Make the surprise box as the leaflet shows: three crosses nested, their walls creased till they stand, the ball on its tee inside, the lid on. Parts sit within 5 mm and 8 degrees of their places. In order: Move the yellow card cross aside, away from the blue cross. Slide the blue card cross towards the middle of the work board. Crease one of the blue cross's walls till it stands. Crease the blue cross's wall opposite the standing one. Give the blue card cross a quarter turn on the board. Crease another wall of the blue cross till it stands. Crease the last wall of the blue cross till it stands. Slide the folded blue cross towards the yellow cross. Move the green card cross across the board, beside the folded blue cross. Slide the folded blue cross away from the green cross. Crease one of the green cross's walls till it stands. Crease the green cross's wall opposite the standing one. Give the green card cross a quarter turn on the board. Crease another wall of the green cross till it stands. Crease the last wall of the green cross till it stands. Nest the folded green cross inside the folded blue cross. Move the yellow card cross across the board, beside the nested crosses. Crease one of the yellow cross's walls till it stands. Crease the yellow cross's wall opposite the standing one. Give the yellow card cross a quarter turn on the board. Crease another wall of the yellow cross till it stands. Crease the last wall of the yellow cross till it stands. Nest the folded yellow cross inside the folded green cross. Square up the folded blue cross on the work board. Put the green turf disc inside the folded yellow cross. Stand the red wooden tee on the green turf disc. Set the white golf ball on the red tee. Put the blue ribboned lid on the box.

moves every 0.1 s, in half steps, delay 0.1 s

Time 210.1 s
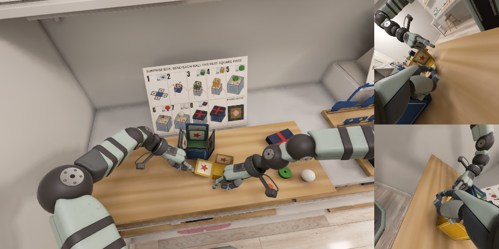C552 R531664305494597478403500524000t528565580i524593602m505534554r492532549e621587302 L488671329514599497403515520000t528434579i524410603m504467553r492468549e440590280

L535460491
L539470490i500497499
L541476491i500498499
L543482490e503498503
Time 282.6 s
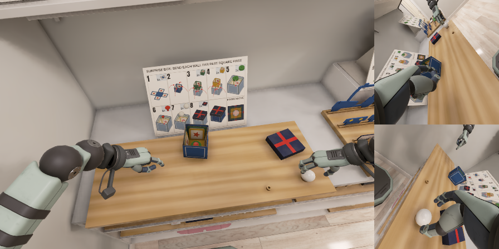C552 R602657316500600500403500522059t513503604i520575605m505575605r492534555e662598258 L463639312500600500415500447000t528434579i524408602m504467553r492468549e416586239

R500498500
hold
hold
hold
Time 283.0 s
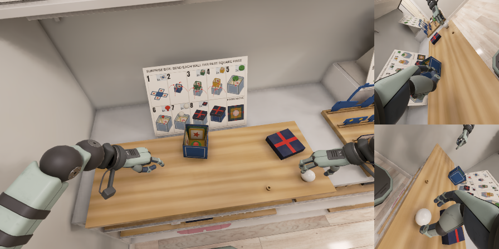C552 R602657316500600500403500522059t513503604i520575605m505575605r492534555e662598258 L463639312500600500415500447000t528434579i524408602m504467553r492468549e416586239

R499510504
R499522509
R500530506
R501530502
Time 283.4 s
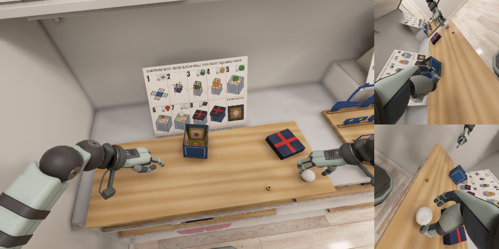C552 R602660317500600499403500522059t513503604i520575605m505575605r492534555e662597259 L463639312500600500415500447000t528434579i524408602m504467553r492468549e416586239

R499530498
R499528496502500499500
R501522496
R499512498
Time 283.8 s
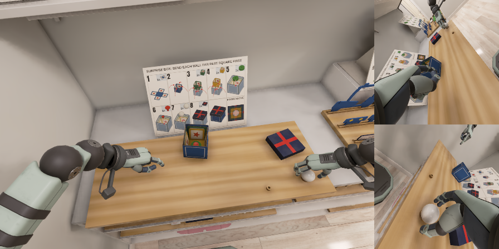C552 R602667317500600500403500522059t513503604i520575605m505575605r492534555e661598260 L463639312500600500415500447000t528434579i524408602m504467553r492468549e416586239

hold
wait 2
R501498497
Rt500502500i500498500m500498500
R499500498t500506500i500495500m500495500
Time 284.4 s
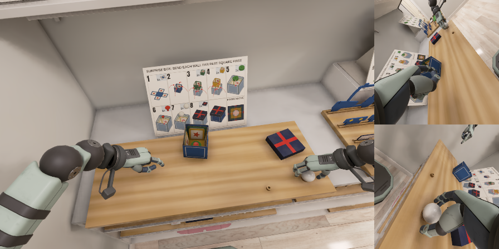C552 R602668317500600500403500523059t513503604i520575605m505575605r492534555e661598260 L463639312500600500415500447000t528434579i524408602m504467553r492468549e416586239

Rt500509500i500491500m500491500
R499500498t500511500i500489500m500489500
R499500498t500511500i500489500m500489500
Rt500502500i500499500m500499500
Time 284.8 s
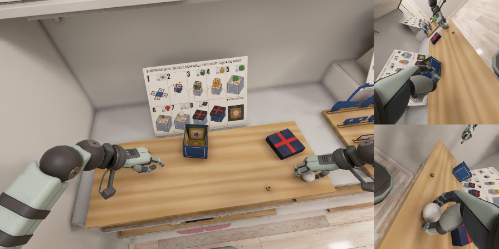C552 R602668317500600500403500523044t513511605i520567605m505567605r492534555e661598261 L463639312500600500415500447000t528434579i524408602m504467553r492468549e416586239

Rt500501500r500500498
hold
Rt500505500i500497500m500498500r500500497
hold
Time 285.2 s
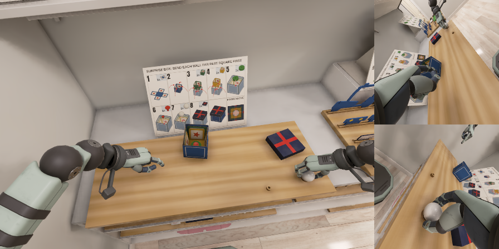C552 R602668317500600500403500523040t513513605i520566605m505566605r492534554e661598261 L463639312500600500415500447000t528434579i524408602m504467553r492468549e416586239

Rr500501498
Rm500498500
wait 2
R499496498t501504499
R499490498
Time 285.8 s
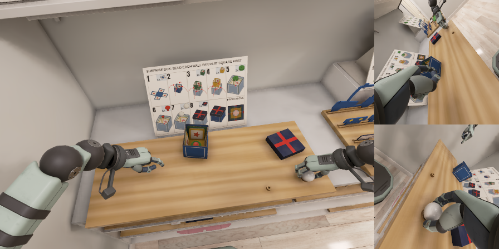C552 R602668317500600500403500523037t512514605i520564606m505564605r492535552e661598261 L463639312500600500415500447000t528434579i524408602m504467553r492468549e416586239

R499480498
R501470497
R501462497
R499456498
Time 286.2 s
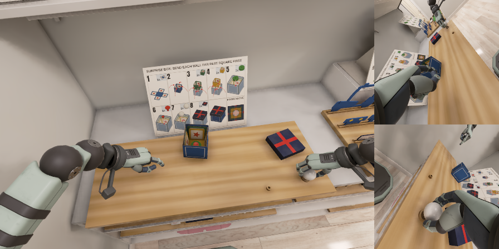C552 R602663318500600500403500523037t513514604i520565606m505564605r492535552e661597260 L463639312500600500415500447000t528434579i524408602m504467553r492468549e416586239

R499466498
hold
hold
hold
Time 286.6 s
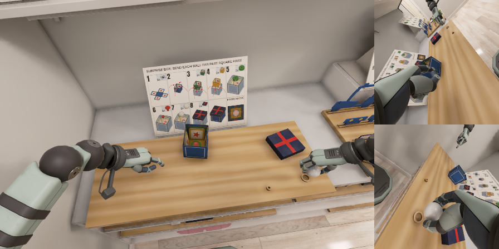C552 R602658317500600500403500523037t513514604i520565606m505564605r492535552e662597259 L463639312500600500415500447000t528434579i524408602m504467553r492468549e416586239

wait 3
R497498499
hold
hold
R477466506501506502500
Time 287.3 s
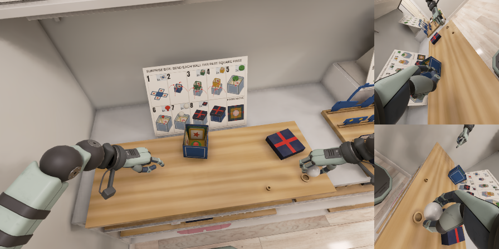C552 R601658318500600500403500523037t513514604i520565606m505564605r492535552e661596259 L463639312500600500415500447000t528434579i524408602m504467553r492468549e416586239

R452432514501514502500
R433424522500518500500
R424436525500518500500
R416458527500518500500
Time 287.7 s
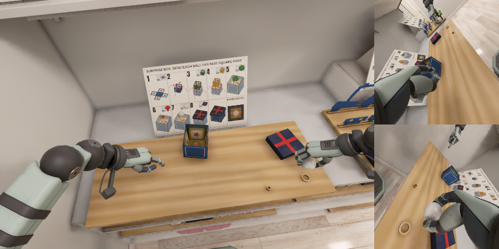C552 R591646321500600500405500532037t513514604i520565606m505564605r492535552e657586266 L463639312500600500415500447000t528434579i524408602m504467553r492468549e416586239

R411478531500518500500
R407490532503518501500
R405496531503518501500
R405498531501518502500e427470568
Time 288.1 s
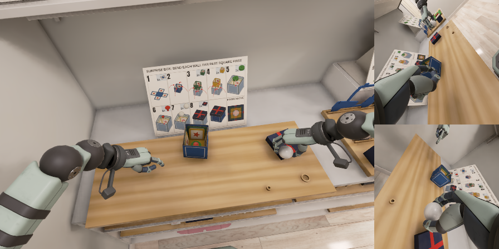C552 R571642328500600500410500545037t513514604i520565606m505564605r492535552e644575279 L463639312500600500415500447000t528434579i524408602m504467553r492468549e416586239

R406498533501516502500t499504500e422478565
R406498533503516501500e415480561
R406498533503518501500
R406498533501518502500
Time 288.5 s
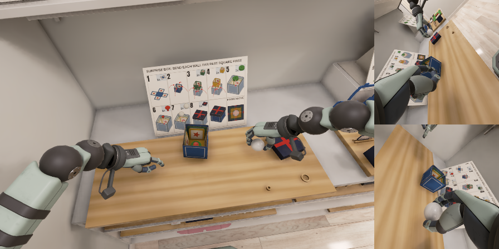C552 R550641335500600500417500555037t512514605i520565606m505564605r492535552e626570292 L463639312500600500415500447000t528434579i524408602m504467553r492468549e416585239

R407498530500518500500
R409498530502516499500
R407498532503516501500
R407498532503518501500
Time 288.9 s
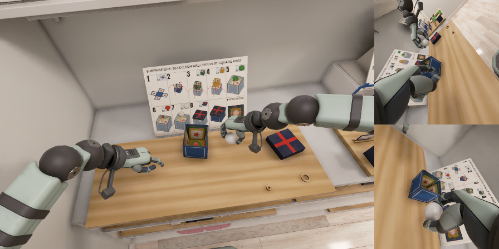C552 R529642343500600500425500566037t512514605i520565606m505564605r492535552e604568299 L463639312500600500415500447000t528434579i524408602m504467553r492468549e416585239

R407498532503518501500e394514518
R409496532503516501500e394520511
R414498528500514500500t501504499i499497499m500498499e398524504
R449496517500510500500
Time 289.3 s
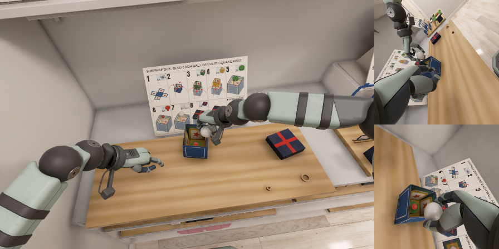C552 R508642350500600500434500575037t512514605i520565606m505564605r492535552e581571302 L463639312500600500415500447000t528434579i524408602m504467553r492468549e416586239

R484498503
R504498499503500501500
hold
R504502499
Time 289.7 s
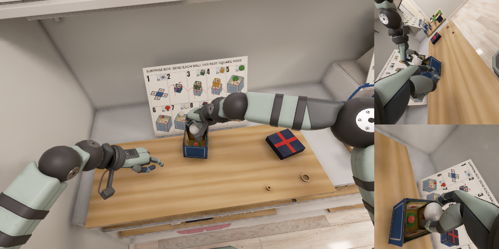C552 R504642351500600500436500577037t512514604i520564605m505563605r492535552e579572301 L463639312500600500415500447000t528434579i524408602m504467553r492468549e416586239

R501522497
R503542497
R506552498
R504554499
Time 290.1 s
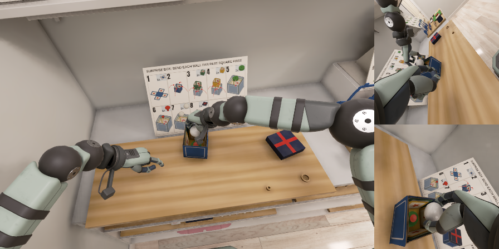C552 R504646351500600500436500577037t512514604i520564605m505563605r492535552e579574303 L463639312500600500415500447000t528434579i524408602m504467553r492468549e416586239

R504554499
R501550497
R503536497
R503520497
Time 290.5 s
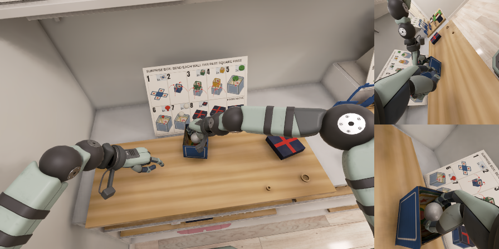C552 R504658351500600500436500577037t512514604i520564605m505563605r492535552e578580305 L463639312500600500415500447000t528434579i524408602m504467553r492468549e416586239

R503508497
hold
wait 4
R504496499
hold
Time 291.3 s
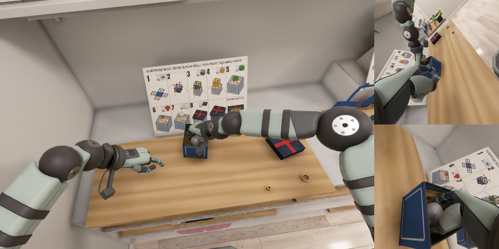C552 R504661351500600500436500577037t512514604i520564605m505563605r492535552e577582305 L463639312500600500415500447000t528434579i524408602m504467553r492468549e416586239

hold
hold
R501500497504496507500
R501502497510492511500
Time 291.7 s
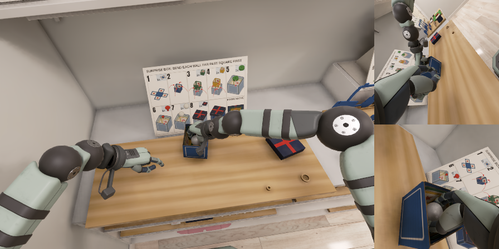C552 R504661351498600502435498576037t512514604i520564605m505563605r492535552e579582306 L463639312500600500415500447000t528434579i524408602m504467553r492468549e416586239

R503504497510490511500
R503504497508490510500
R503504497504494507500
R503504497
